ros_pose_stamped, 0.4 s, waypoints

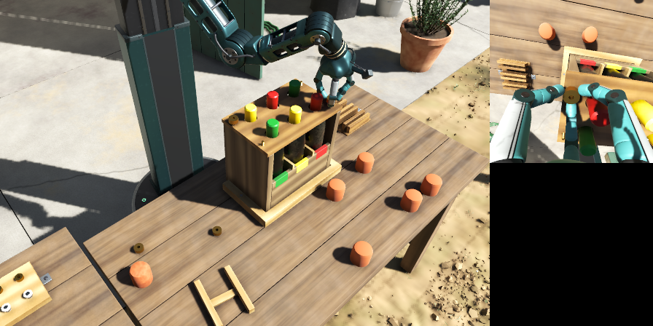R 486 307 291, 0 0 -100, -18 -98 0, 26, tips 0 -22 151, 19 11 152, -18 10 152. Base. Camera 1212 -408 1037, -60 35 -72, 51 86 0
pose: {position: {x: 0.4862, y: 0.3074, z: 0.2911}, orientation: {x: 0.996, y: -0.091, z: 0.001, w: 0.001}}
gripper: {position: 0.0260}
thumb: {thumb_x: 0.0000, thumb_y: -0.0217, thumb_z: 0.1510}
index: {index_x: 0.0187, index_y: 0.0108, index_z: 0.1516}
middle: {middle_x: -0.0179, middle_y: 0.0103, middle_z: 0.1518}
base: {forward: 0.0000, left: 0.0000, turn_left: 0.000}

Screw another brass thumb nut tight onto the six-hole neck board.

pose: {position: {x: 0.4871, y: 0.3081, z: 0.2915}, orientation: {x: 0.994, y: 0.105, z: 0.003, w: 0.000}}
gripper: {position: 0.0085}
thumb: {thumb_x: 0.0000, thumb_y: -0.0151, thumb_z: 0.1490}
index: {index_x: 0.0091, index_y: 0.0050, index_z: 0.1474}
middle: {middle_x: -0.0080, middle_y: 0.0044, middle_z: 0.1475}
base: {forward: 0.0002, left: 0.0000, turn_left: 0.000}
